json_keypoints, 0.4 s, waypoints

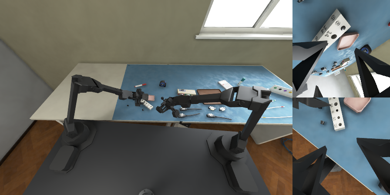R 332 -64 104, 32 42 -85, 79 -62 -1, 66. L 442 75 59, 46 -47 -75, 85 -1 53, 60. Camera -130 6 761, 64 5 -76, 8 -100 0
{"right": {"points": [293.6, -114.6, 206.0, 298.1, -37.5, 104.6, 365.9, -90.4, 103.9]}, "left": {"points": [386.5, 131.7, 149.2, 476.1, 74.8, 80.2, 407.9, 75.5, 37.8]}}

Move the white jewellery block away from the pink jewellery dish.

{"right": {"points": [267.8, -150.2, 223.9, 271.3, -74.0, 121.8, 339.4, -126.5, 121.1]}, "left": {"points": [378.1, 74.0, 170.0, 462.8, 42.1, 81.6, 399.1, 74.4, 45.2]}}
